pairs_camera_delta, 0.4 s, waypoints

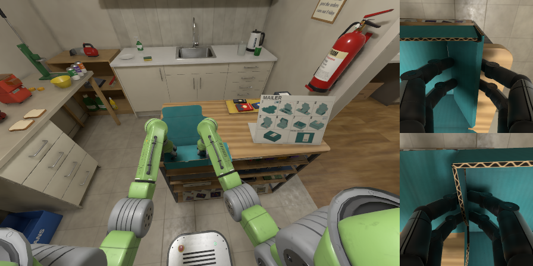R 31 118 795, -1 56 83, -99 9 -7, 0, tips 19 -7 145, 18 7 144, -18 8 147, -18 -7 147. L -181 129 752, -1 58 81, -100 6 -5, 30, tips 18 21 145, 18 -25 146, -18 -21 146, -18 21 146. Base. Head -6 48. Camera 1549, 0 -67 -74

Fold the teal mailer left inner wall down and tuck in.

R: position x=-1 y=-10 z=-9 rotation rx=-3.5 ry=-0.4 rz=-0.4 grip=+6 thumb thumb_x=+0 thumb_y=-4 thumb_z=+0 index index_x=+0 index_y=+4 index_z=+0 middle middle_x=+0 middle_y=+4 middle_z=+0 ring ring_x=+0 ring_y=-4 ring_z=+0 | L: position x=+0 y=+0 z=+1 rotation rx=-0.2 ry=+0.0 rz=+0.4 grip=-15 thumb thumb_x=+0 thumb_y=-5 thumb_z=-2 index index_x=+0 index_y=+12 index_z=-3 middle middle_x=+0 middle_y=+11 middle_z=-3 ring ring_x=+0 ring_y=-15 ring_z=-5 | base forward=+0 left=+0 turn_left=+0.0 | head pan=-0.1 tilt=+0.0
